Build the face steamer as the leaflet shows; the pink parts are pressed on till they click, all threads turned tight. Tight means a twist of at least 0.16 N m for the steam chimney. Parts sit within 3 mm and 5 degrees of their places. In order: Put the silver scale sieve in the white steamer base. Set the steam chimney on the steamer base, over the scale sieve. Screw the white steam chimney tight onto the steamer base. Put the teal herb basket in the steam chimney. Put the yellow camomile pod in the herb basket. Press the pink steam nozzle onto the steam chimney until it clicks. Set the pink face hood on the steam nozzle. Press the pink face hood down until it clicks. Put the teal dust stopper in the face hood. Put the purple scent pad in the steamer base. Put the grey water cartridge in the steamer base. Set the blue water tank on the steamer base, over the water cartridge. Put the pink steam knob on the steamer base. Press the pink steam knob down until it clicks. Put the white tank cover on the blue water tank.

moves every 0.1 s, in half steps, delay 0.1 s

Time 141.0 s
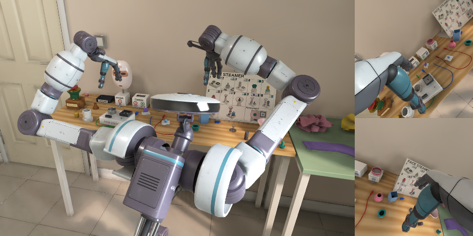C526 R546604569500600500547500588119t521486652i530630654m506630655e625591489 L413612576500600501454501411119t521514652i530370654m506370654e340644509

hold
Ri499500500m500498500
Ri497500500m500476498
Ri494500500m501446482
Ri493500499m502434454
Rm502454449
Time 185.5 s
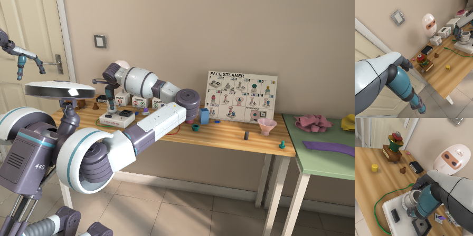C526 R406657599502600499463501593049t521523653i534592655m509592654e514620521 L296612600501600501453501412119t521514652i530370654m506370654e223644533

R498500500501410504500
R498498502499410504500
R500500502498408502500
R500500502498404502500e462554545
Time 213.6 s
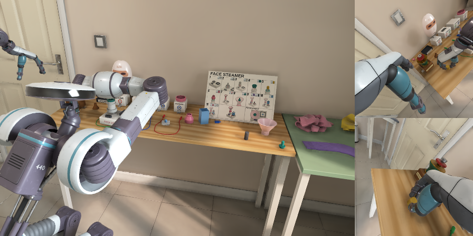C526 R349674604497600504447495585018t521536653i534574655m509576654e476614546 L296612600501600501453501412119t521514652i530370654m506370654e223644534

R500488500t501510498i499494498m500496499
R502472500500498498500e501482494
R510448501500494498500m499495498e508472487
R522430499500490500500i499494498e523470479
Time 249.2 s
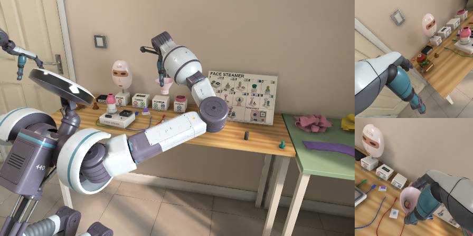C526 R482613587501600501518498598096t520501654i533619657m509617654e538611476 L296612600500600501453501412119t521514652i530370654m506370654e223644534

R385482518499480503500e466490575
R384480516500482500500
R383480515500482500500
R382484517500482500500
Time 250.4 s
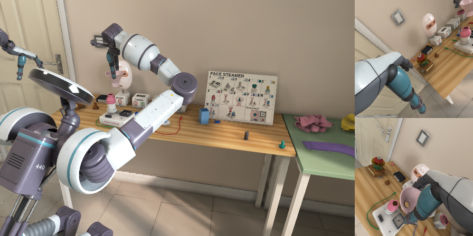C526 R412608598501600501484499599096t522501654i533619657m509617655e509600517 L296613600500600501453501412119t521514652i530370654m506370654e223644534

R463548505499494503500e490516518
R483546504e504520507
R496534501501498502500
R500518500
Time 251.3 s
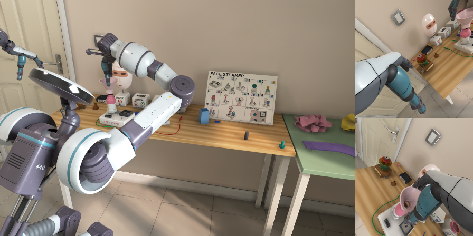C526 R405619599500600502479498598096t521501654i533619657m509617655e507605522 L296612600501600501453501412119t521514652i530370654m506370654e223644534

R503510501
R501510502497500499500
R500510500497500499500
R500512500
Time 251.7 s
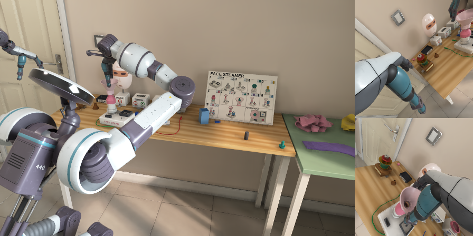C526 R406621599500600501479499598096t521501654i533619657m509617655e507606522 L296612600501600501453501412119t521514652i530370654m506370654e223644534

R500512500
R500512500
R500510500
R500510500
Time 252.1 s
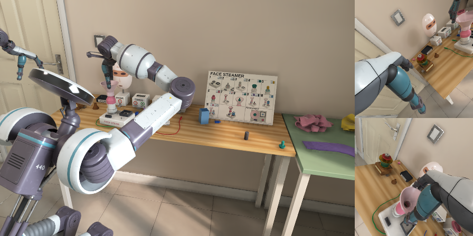C526 R406623599501600500479500598096t521501654i533619657m509617655e507607522 L296612600501600501453501412119t521514652i530370654m506370654e223644534

hold
R500504500
hold
Rt498517501
hold
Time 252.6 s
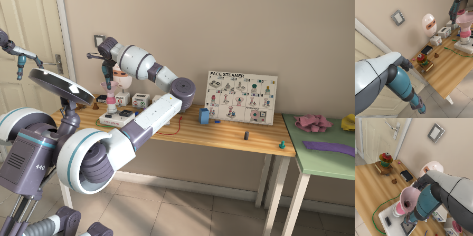C526 R406624599501600500479500598096t521501654i533619657m509617655e508608523 L296612600501600501453501412119t521514652i530370654m506370654e223644534

R500502500t499510500i500498500m500491500
R500500500t500502500i500499500m500498500
Rt501500500i500501500m500501500
R500498500t501500500
R500494500t500500501i500501500m500501500
R500486500t500499501i500501500m500501500
R500478500t500497500i500502499m500503500
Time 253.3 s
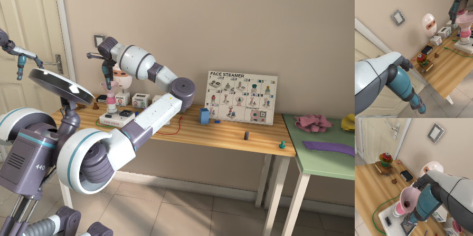C526 R406624599501600500479500598100t521499654i534620656m509619655e507608523 L296612600500600501453501412119t521514652i530370654m506370654e223644534

R501474502t500498500
R501478502t500497500i500502499m500503500
R500488500498500501500t500496499i500507498m500504500
Rt500496499i500509498
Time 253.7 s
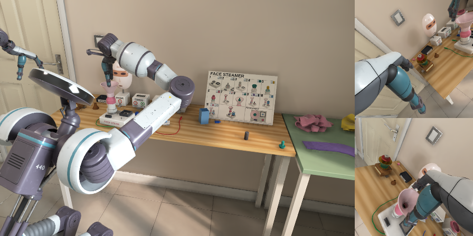C526 R406619599501600500479500598104t521495654i533617657m509622655e506606523 L296612600501600501453501412119t521514652i530370654m506370654e223644534

hold
hold
Rt500502500i500500499m500497500
R500500500500502500500t500506500i500496500m500494500
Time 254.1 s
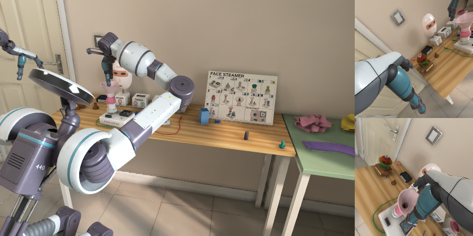C526 R406619599500600499479501598113t521492653i533626655m509625655e506606523 L296612600500600501453501412119t521514652i530370654m506370654e223644534

Rt500509500i500493500m500491500
R500500500500500500500t500510500i500491500m500490500
Rt500511500i500490500m500489500
Rt500509500i500490500m500490500
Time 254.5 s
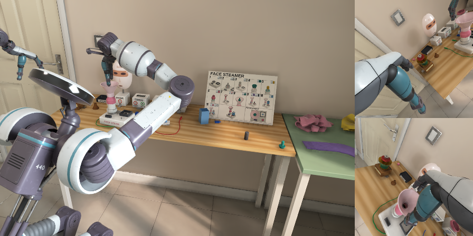C526 R406619599500600499480501598095t521501654i533618655m509615655e506606523 L296612600501600501453501412119t521514652i530370654m506370654e223644534

Rt500503500i500491500m500495500
Rt500503500i500497500m500497500
Ri500497500
Rt500504500i501500500m500497500
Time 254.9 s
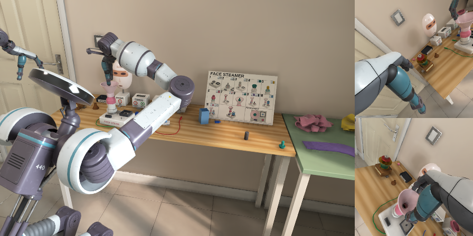C526 R406619599500600499480501598077t521509654i533607655m509606655e506606523 L296612600501600501453501412119t521514652i530370654m506370654e223644534

Rt500499500m500499500
Rt500501500m500499500
R500504500t500499500i500499500m500501500e502496496
R500510500
R500514500
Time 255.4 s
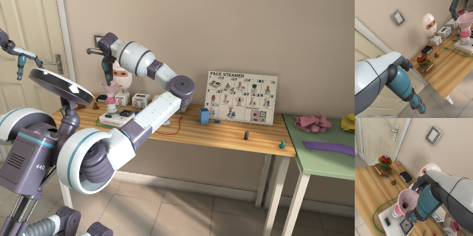C526 R406619599500600499480501598074t521511654i534606655m509605655e506605523 L296612600501600501453501412119t521514652i530370654m506370654e223644534

R501518502
R501516502
R500520500500500500500i499500500m500499500
R501526502t500506500i499498500m500497500
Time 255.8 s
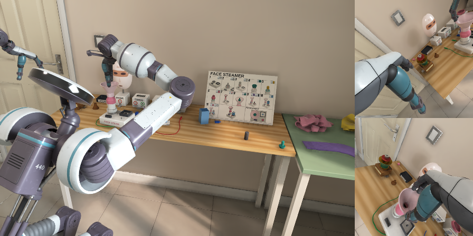C526 R405621599500600500480500598075t521510653i534606655m509605655e507606522 L296612600501600501453501412119t521514652i530370654m506370654e223644534

R502532503t500510500i499495500m500495500
R501536504t501512499i500494500m500495499
R501538504t501508500m500498499
R502538506498500497500t501504500i500495500m500501500
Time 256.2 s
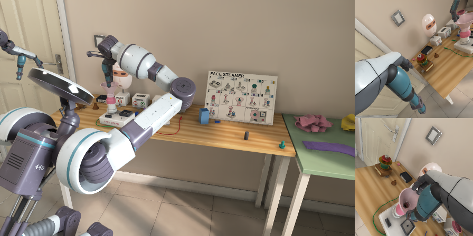C526 R405622599499600501480498598068t521514653i533607654m509600654e508607522 L296612599501600501453501412119t521514652i530370654m506370654e223644534

Rt501502500i500496500m500503500
Rt501501500
Rt501500500i500497500m500502500
hold
R501526504t501500501i500498501m500502501
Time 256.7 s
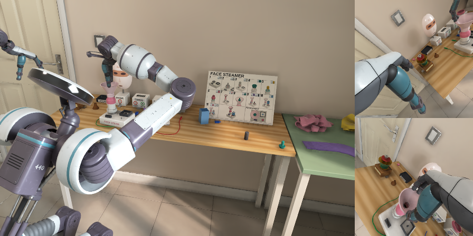C526 R405622599499600502480498598071t521513652i534606654m509603654e508608522 L296612600501600501453501412119t521514652i530370654m506370654e223644534

R501508504
R501494504t500499501m500501500
R501486504i500499500e490480499
R503478501t500502500i500499500m500496500
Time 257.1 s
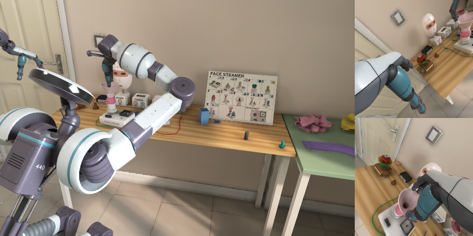C526 R406621599500600500480500598072t521512653i534604655m509604655e507607523 L296613600500600501453501412119t521514652i530370654m506370654e223644534

R508472497t500499500i500501500m500501500
R517472493
R517484496
hold
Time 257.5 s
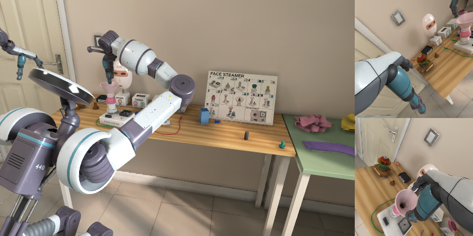C526 R408616599500600500480500598073t521511653i534605655m509605654e507604521 L296612600501600501453501412119t521514652i530370654m506370654e223644534

hold
hold
R500500500
Rt500496500i498505501m499491497
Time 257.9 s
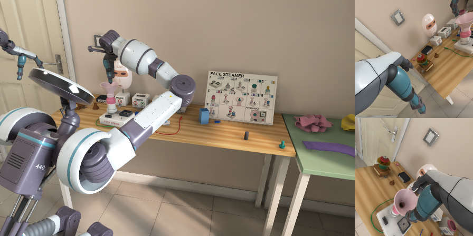C526 R408616599500600500480500598073t521511653i534605655m509605654e508604521 L296612600501600501453501412119t521514652i530370654m506370654e223644534

Rt500488501i494513501m498472485
Rt501485500i494520499m499454459
Rt501485499i493517497m500462451
Rt500486497i493510497m502481463
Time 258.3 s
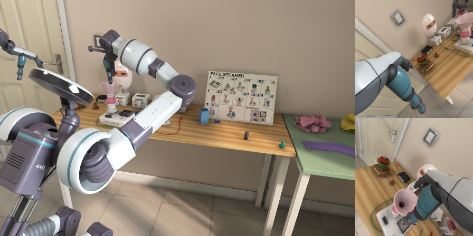C526 R408616599500600500480500598075t522498654i528623655m507564624e508604521 L296612600501600501453501412119t521514652i530370654m506370654e223644534

Rt500490498
Rm500498492
Rm500500494
hold
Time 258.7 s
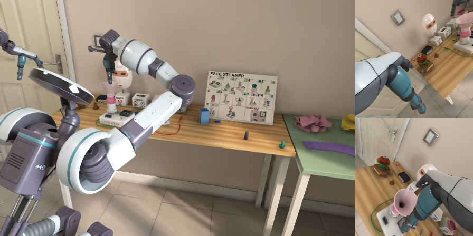C526 R408616599500600500480500598085t522486652i522629653m508554596e508604521 L296612600501600501453501412119t521514652i530370654m506370654e223644534

hold
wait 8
R515502497t500506502i500495502
R533504492500502500500t500509502i500489502
R561508487500506500500t500511501i500486501
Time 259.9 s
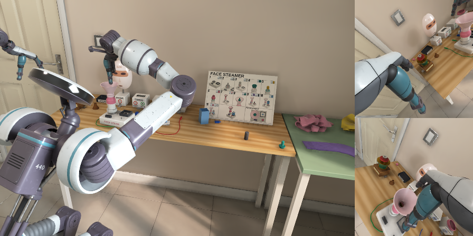C526 R409616599500600500480500598084t522487652i522628653m509554593e508604520 L296612600501600501453501412119t521514652i530370654m506370654e223644534

R583510484500506500500t500511500i500487500
R601510479500508500500t499510500i499490500e562522438
R612510477500510500500t499510500i499490500e565524428
R615512475500510500500t500510500i500490500e565528424
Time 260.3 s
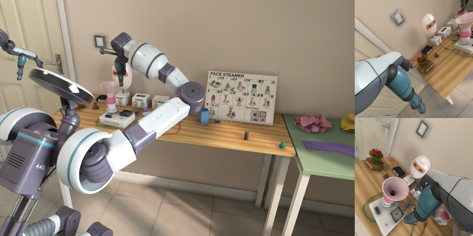C526 R427618595500600501485499599058t521503654i521609655m509554593e518609512 L296612600501600501453501412119t521514652i530370654m506370654e223644534

R615512475500510500500t500510500i500490500e560532424
R615510475500510500500t500509500i500490500e553526424
R614510473500512500500t500509500i501489500 Le500498500
R614510470500512500500t500509500i501489500
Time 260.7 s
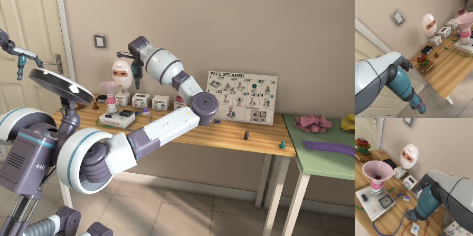C526 R451620590500600501492499600039t521515654i521596655m509554593e530614496 L296612600501600501453501412119t521514652i530370654m506370654e223644534

R614514470500512500500t500509500i501489500
R613510471502512499500t500510500i500495500e535524422
R613512469501512497500t500510500i500495500e533520419
R612510467499512498500t500501500i500497500e528520419
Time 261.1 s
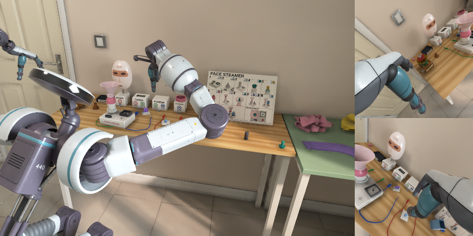C526 R474623584500600502501498600022t521527654i522585655m509554593e539621480 L296612600501600501453501412119t521514652i530370654m506370654e223644534

R612510467500512500500t501506498i502489498m500500497e524524424
R612510467500514500500t500503500i500499500m500500499e521522426
R613512464502514499500t500503500i500499500e518524426
R613512464501514497500t501509498i501494498m500500499e514522431
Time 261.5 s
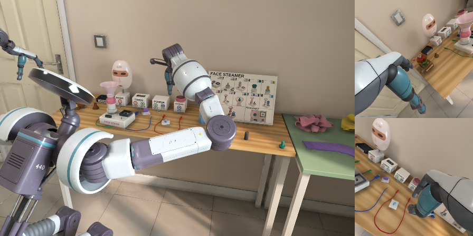C526 R497625577500600502510498600014t522532653i523579654m509554592e544626464 L296612600501600501453501412119t521514652i530370654m506370654e223644534

R613512464499514498500t500501500i500502500m500500501e513522429
R613510464500514500500e508514432
R612514463500514500500t499497501
R612512463502514499500
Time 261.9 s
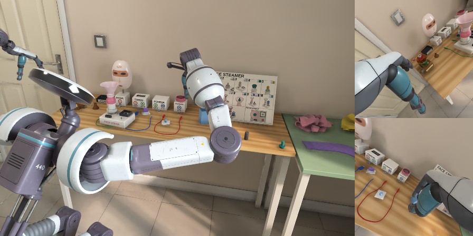C526 R520627569500600503519497598013t522534653i523581654m509554593e547630450 L296612600501600501453501412119t521514652i530370654m506370654e223644534

R609516462502514499500
R610512464502514499500
R612512463501512497500e500512450
R611514461499512498500e499508451
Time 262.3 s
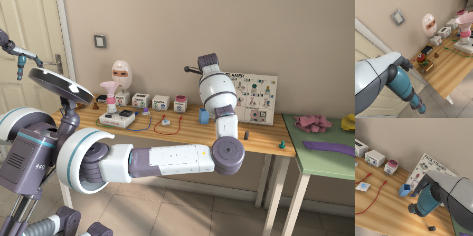C526 R542630562501600504528496596014t521534653i523582654m509554593e548634438 L296612600501600501453501412119t521514652i530370654m506370654e223644533

R611514461500514500500e498508456
R609514462502514499500
R611516461501514497500
R610518459501514497500
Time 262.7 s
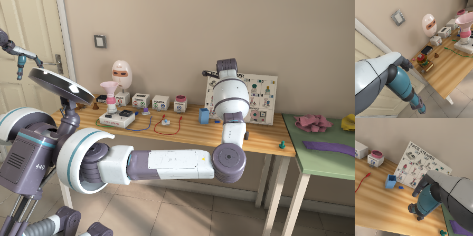C526 R565633554501600504537496593014t521534653i523582654m509554593e548636430 L296612600501600501453501412119t521514652i530370654m506370654e223644534

R611518461502514499500
R609520462502512499500e498504479
R609520462501512497500e498500482
R610522459501512497500e498502487
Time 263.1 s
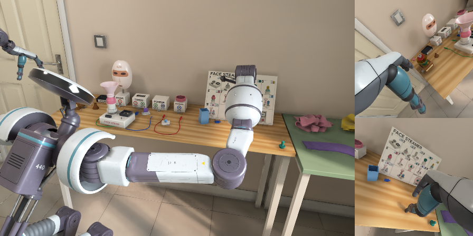C526 R587637546502600504545496589014t521534653i523582654m509554593e547638425 L296612600501600501453501412119t521514652i530370654m506370654e223644534

R609524462501512497500e499504491
R609528462501512497500
R608530465501512497500
R607534466502512499500
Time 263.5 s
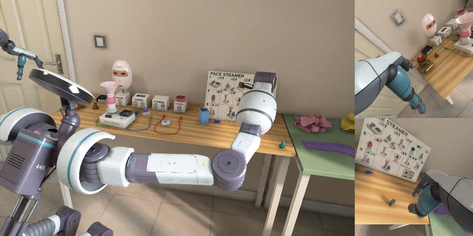C526 R610642538503600504552495585014t521534653i523582654m509554593e547638423 L296612600501600501453501412119t521514652i530370654m506370654e223644534

R603540468502510499500
R599548469501510497500
R591554474501510497500e502506513
R572560482499508498500e499508510
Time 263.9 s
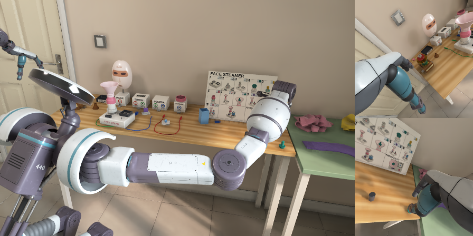C526 R630650531503600505558495581014t521534653i523582654m509554593e547640426 L296612600501600501453501412119t521514652i530370654m506370654e223644534

R550560489501506497500e502510503
R527554497501504497500e501512494
R513540501e500512493 Le501500502
R504520502
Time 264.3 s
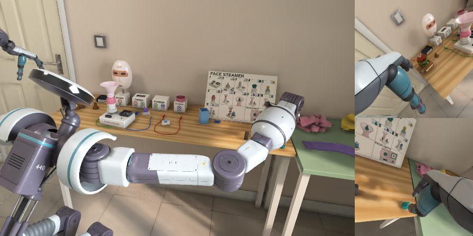C526 R640662528503600504561494579014t521534653i523582654m509554593e548642427 L296613600501600501453501412119t521514652i530370654m506370654e223645534

R500508500
hold
hold
hold
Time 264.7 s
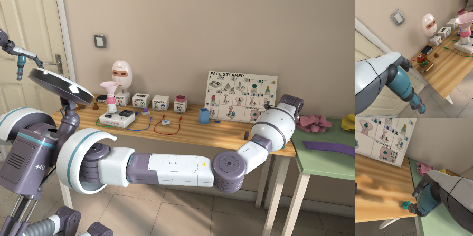C526 R640663528504600505561494579014t521534653i523582654m509554593e548643427 L296612600500600501453501412119t521514652i530370654m506370654e223644534

R500504500
R500510500
R501522502498502501500
R502530503
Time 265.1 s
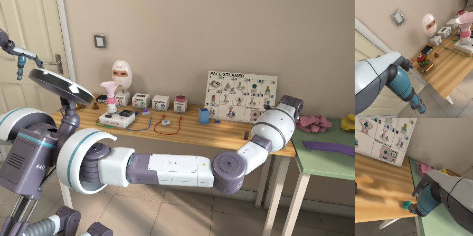C526 R640665529504600505561494579014t521534653i523582654m509554593e548643427 L296612600501600501453501412119t521514652i530370654m506370654e223644534

R502534503
R501532502
R500524500
R501516502
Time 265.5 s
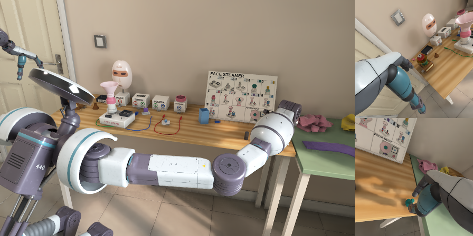C526 R640672529504600504562495578014t521534653i523582654m509554593e548645426 L296612600501600501453501412119t521514652i530370654m506370654e223644534

hold
hold
R500500500
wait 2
Rt500504500i500499500
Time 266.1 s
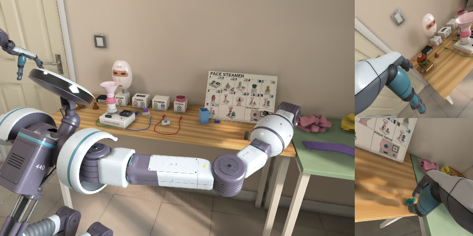C526 R640673529504600504562495578014t521534653i523582654m509554593e548646426 L296612600501600501453501412119t521514652i530370654m506370654e223644534

Rt500505500i500497500
Rt500505500
Rt500504500i500497500
Rt500504500i500497500
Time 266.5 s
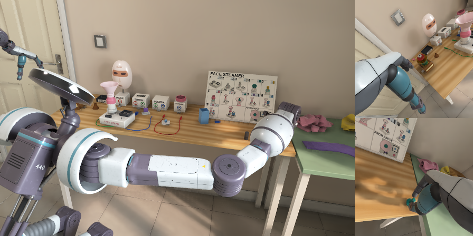C526 R640673529504600504562495578007t522539653i523579654m509554593e548646426 L296612600501600501453501412119t521514652i530370654m506370654e223644534

Rt500504500i500497500
Rt500504500i500497500
Rt500504500i501497500
Rt500504500i501496500
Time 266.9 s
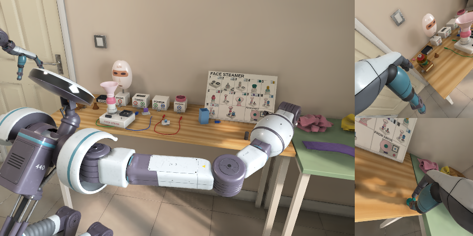C526 R640673529504600504562495578002t522543653i524576655m509554593e548646426 L296612600501600501453501412119t521514652i530370654m506370654e223644534

Rt500502499i500498499
Rt500507498i500494498m500500497
Rt501511496i501489496m500499496
R500492500t501511496m500500496
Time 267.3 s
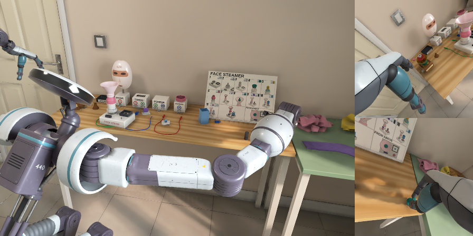C526 R640673529504600504562495578000t521545653i524575654m509554591e548646426 L296612600501600501453501412119t521514652i530370654m506370654e223644534

R499478498t501512496i502489496m500500496
R491462501500498500500i502489497m500500496
R480450506500494500500m500500496
R460442512499492498500m500500496
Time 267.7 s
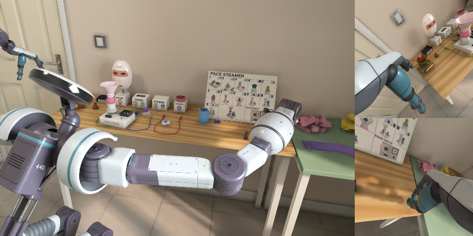C526 R639668529503600504561495579000t521545653i524574654m509554586e548645426 L296612600500600501453501412119t521514652i530370654m506370654e223644534

R440442518500490500500e496482483
R421446521500490500500t502511497m500500496
R407450525500488500500
R398456531500486500500
